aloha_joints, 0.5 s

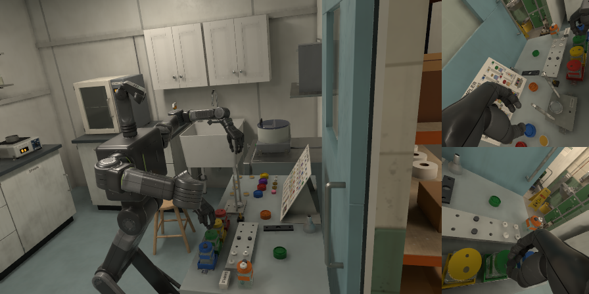R joints 83 12 -111 127 51 -108 148, 305 -42 129, 0 0 -100, 86 -50 0, 11, tips 15 33 125, 24 58 126, 7 59 126, -10 42 59, -22 41 54. L joints 69 99 -63 113 112 -62 -29, 351 415 303, 0 0 -100, -77 64 0, 27, tips 15 -26 125, 24 -67 125, 6 -68 125, -10 -40 66, -21 -39 60. Torso joints 370. Base. Camera 704 -1139 867, -25 91 -32, 97 23 -10
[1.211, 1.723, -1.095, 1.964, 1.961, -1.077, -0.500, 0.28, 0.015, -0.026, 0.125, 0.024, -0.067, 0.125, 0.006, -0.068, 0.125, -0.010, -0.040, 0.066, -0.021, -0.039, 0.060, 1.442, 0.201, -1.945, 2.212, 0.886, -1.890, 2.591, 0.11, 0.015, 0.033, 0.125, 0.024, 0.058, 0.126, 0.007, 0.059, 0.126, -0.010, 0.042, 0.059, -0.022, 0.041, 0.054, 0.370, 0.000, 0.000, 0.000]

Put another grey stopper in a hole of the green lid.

[1.211, 1.723, -1.096, 1.964, 1.961, -1.077, -0.500, 0.28, 0.015, -0.026, 0.125, 0.024, -0.067, 0.125, 0.006, -0.068, 0.125, -0.010, -0.040, 0.066, -0.021, -0.039, 0.060, 1.427, 0.198, -1.961, 2.200, 0.867, -1.878, 2.588, 0.00, 0.016, 0.049, 0.120, 0.022, 0.050, 0.123, 0.006, 0.051, 0.122, -0.010, 0.042, 0.058, -0.022, 0.041, 0.053, 0.370, 0.000, 0.000, 0.000]
